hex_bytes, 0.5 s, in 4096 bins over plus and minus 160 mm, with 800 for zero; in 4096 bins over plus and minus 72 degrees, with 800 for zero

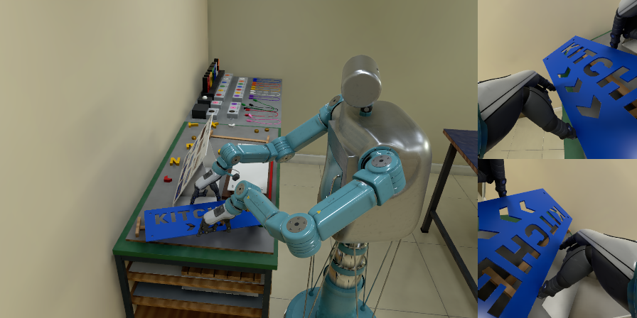R -112 901 1207, 0 100 0, -97 0 -24, 66, tips 14 -7 124, 15 103 124, 6 44 74. L -69 904 1031, -5 98 18, 97 0 26, 64, tips 13 7 123, 15 -102 125, 7 -43 74. Base. Camera 1820, 1 50 86, 100 -2 0

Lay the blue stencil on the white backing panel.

8D767876F80980968A4D28077F18007F87EC80B800800800782B6974D8497F96905898187FE7F6800800800800800800800800800
